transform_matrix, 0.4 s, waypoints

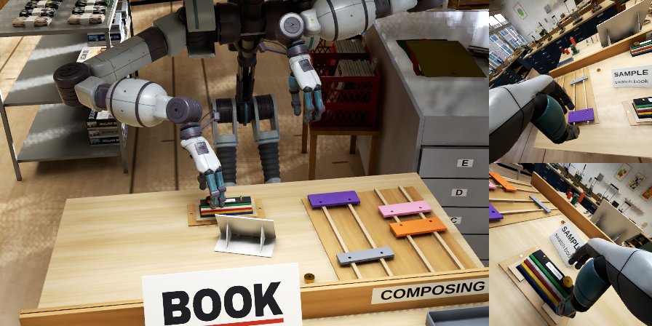R 696 -237 85, 3 0 -100, 97 26 3, 92, tips 21 1 153, 34 114 155, 9 112 155. L 600 63 269, 0 -1 -100, -94 -34 0, 38, tips 21 -29 153, 30 -87 155, 6 -87 155. Base. Camera 2137 -360 1022, -85 14 -50, 17 99 -2
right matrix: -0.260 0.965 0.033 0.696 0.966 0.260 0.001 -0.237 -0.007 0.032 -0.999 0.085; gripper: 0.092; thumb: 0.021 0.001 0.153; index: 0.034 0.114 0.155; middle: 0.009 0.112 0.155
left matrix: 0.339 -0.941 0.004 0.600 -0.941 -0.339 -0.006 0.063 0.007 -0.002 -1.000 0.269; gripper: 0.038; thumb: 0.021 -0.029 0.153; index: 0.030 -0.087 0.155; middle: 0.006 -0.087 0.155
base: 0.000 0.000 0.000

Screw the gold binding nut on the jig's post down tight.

right matrix: -0.483 0.874 0.047 0.695 0.875 0.483 0.016 -0.237 -0.009 0.049 -0.999 0.080; gripper: 0.060; thumb: 0.021 0.018 0.153; index: 0.034 0.097 0.155; middle: 0.009 0.094 0.155
left matrix: 0.339 -0.941 0.004 0.601 -0.941 -0.339 -0.005 0.063 0.006 -0.002 -1.000 0.269; gripper: 0.039; index: 0.030 -0.088 0.155
